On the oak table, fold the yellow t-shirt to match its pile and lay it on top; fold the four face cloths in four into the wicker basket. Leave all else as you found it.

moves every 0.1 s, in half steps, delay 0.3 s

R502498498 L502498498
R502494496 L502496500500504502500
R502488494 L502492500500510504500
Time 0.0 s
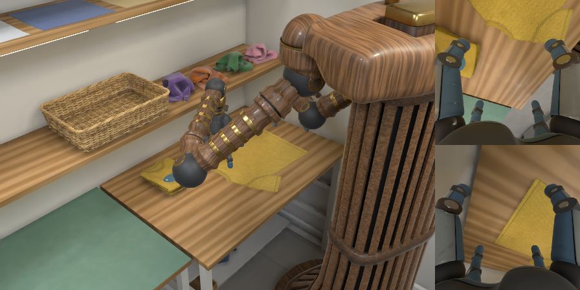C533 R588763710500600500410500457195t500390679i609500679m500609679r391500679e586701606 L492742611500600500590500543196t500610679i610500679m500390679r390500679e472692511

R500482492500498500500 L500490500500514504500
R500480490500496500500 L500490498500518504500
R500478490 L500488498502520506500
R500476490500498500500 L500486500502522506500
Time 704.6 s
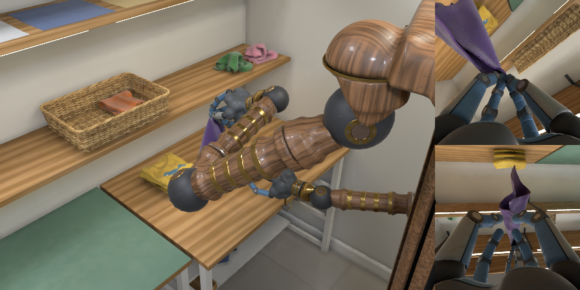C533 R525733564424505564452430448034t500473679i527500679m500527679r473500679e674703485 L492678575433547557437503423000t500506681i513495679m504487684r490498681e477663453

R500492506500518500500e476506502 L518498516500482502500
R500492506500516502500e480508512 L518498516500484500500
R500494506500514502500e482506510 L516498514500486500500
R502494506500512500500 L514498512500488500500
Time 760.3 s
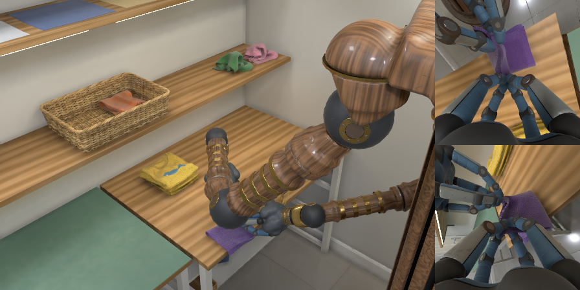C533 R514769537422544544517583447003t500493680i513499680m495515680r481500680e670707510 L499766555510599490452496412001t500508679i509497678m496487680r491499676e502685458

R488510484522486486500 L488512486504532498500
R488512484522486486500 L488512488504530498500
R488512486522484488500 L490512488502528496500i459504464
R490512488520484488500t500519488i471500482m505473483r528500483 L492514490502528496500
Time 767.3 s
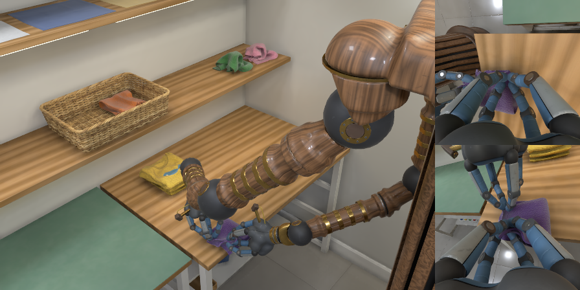C533 R504784527421547539559576527002t500493680i512500680m493515680r480499680e654709512 L483789539520596481402519496010t500513679i512500680m502483681r485501680e495678460

Lr511500499
Lt500490495i486502494m497512494r513501493
Lt500480487i470502484m498526485r528501483
Lt500469478i454502469m498540472r543501468
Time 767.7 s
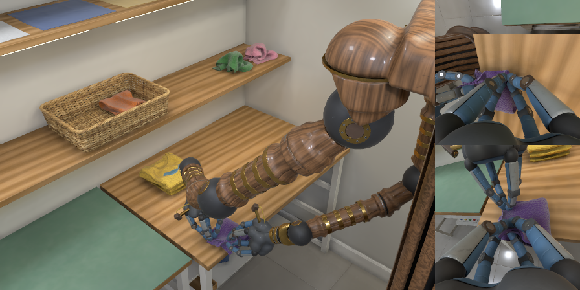C533 R504784527421547539559576527002t500493680i512500680m494515680r480499680e654709512 L482789539520596481402519496009t500510682i510498683m503482681r488499683e494678461

Lt500463472i446503457m498547462r552501457
Li446503457
hold
Lr551501457
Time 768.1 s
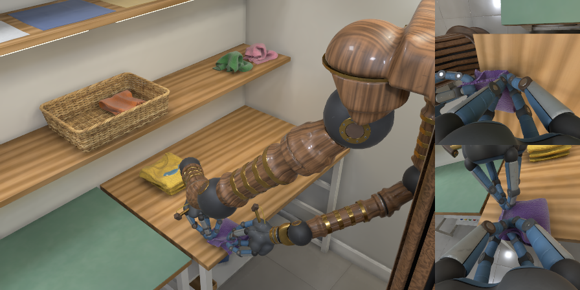C533 R504784527421547539559576527002t500493680i512500680m494515680r480499680e654709512 L482789539520596481402519496004t500508681i508497683m502485680r490499683e494678461

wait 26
R500498502504500500500 L502496498
R498498502506502500500 L502490500
R498500502506502500500 L502486502
R498500504508502500500t500519488i472500482m507473483r529501483 L502482502r551501457
R498502506508502500500t500518489i473500483m507474484r528501484 L502482506
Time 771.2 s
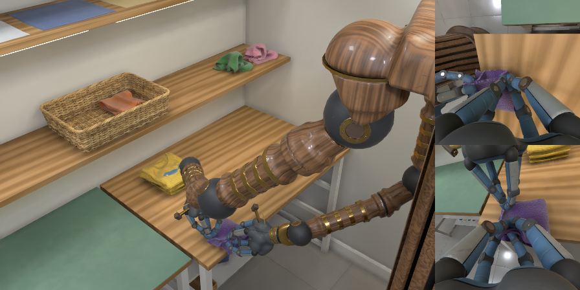C533 R503784528421547540559576528002t500493680i512500680m493515680r480499680e654709512 L482788539520596481402519496003t500508681i507497682m502485680r491499682e494678461

R496500506508504500500i474500484m507476485r526501485 L502484510e492488512
R494500506510504498500t500519488i472500482m507473483r529501483 L504488514
R496500506510504498500t500522486i468500478m507469479r533501480 L502492516
R496500504510502500500t500517489i474500484m507476485r526501485 L502494518
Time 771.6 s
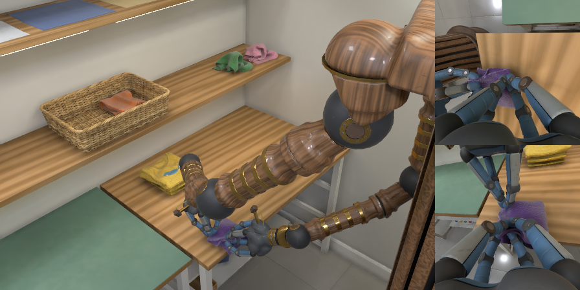C533 R503785529422544544560574531002t500493680i512500680m493515680r480499680e652709511 L482785540520596481402519496003t500508681i507497682m502485680r491499682e493677460

R498500504508502500500 L502496518
R498500504506504500500 L502498516
R498500504506502500500t500519488i472500482m507473483r529501483 L502498512
Rt500522486i467500478m507469479r533501480
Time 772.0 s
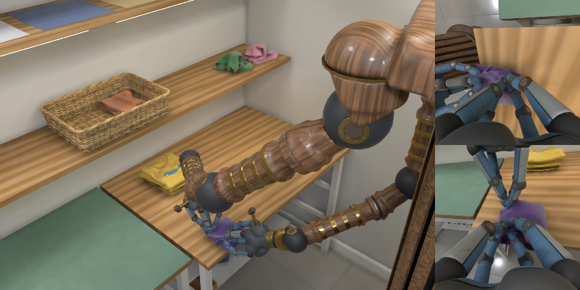C533 R501785530423542549561571535002t500493680i512500680m493515680r480499680e648709511 L482783544520596481402519496003t500508681i507497682m502485680r491499682e493675464

Rt500521486i469500478m507470480r532501480 L502498500
Rt500519488i472500482m507473483r528501483
Rt500522486i468500478m507469479r533501480
Rt500525483i464500474m507465475r537501476
R502498500t500528480i460500469m507461471r541501472
Rt500529479i458499467m507460469r542501470
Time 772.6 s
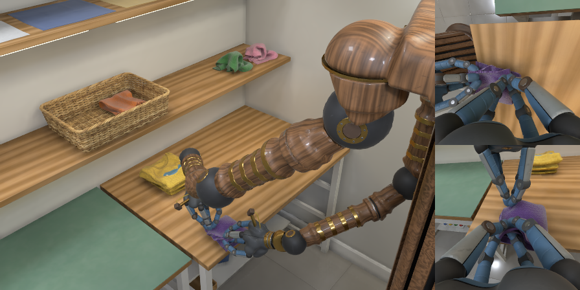C533 R501785531424540551561570536001t500493680i512500680m493514680r480499680e646709510 L482783546520596481402519496003t500508681i507497682m502485680r491499682e494674467

Rt500531476i455500463m507457465r545501466
Rt500533475i453500460m507455462r547501463
hold
Rt500530478i457499465m507459467r543501468
Rt500524483i464499474m507466475r536501476
Rt500518488i472499482m507473483r529501483
Rt500519488i471499481
Rt500522485i467500477m507468478r534501479
Rt500525483i464500474m507465475r537501476
Rt500528480i460500469m507462471r540501472
Rt500530478i457500465m507458467r544501468
Rt500533475i453500460m507455462r547501463
hold
Rt500529479i459499467m507460469r542501470
Rt500523484i466499475m507467477r535501477
Rt500517489i474499483m507475484r527501484
Rt500520487i470500480m507472481r530501482
Rt500523484i466500475m507467477r535501477
Rt500526482i462500471m507463473r539501474
Rt500522486i468500478m507469479r533501480
Rt500517490i474500484m507476485r526501485
hold
hold
Rt500517489
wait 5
R504492498 L504492498
R506486498 L506486498
R506484498 L508482498
R506482500 L508480500
R504478502 L506480502
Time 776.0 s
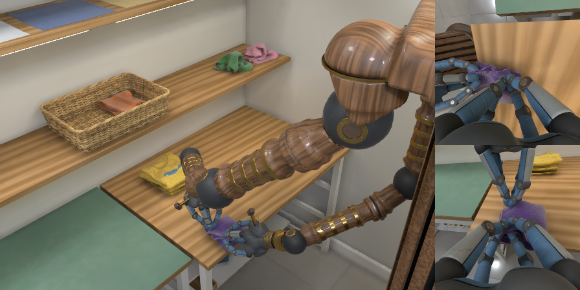C533 R501784531424540551561570536002t500493680i512500681m493514680r480499680e647709510 L482783546520596481402519496003t500508681i507497682m502485680r491499682e493674467

R502480504 L504480504
R498482508 L498482508
R494484512 L494484514
R488488514 L490488516
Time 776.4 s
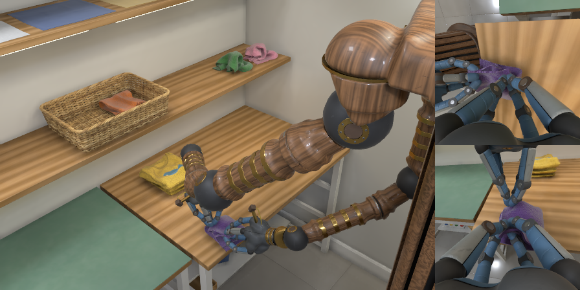C533 R502780531424540551561570536002t500493680i512500681m493514680r480499680e649709511 L483779546519596481402519496003t500508681i507497682m502485680r491499682e492674465

R484494514 L486494516
R486502512 L488500514
R490508508 L492506510
R494514502 L494512504
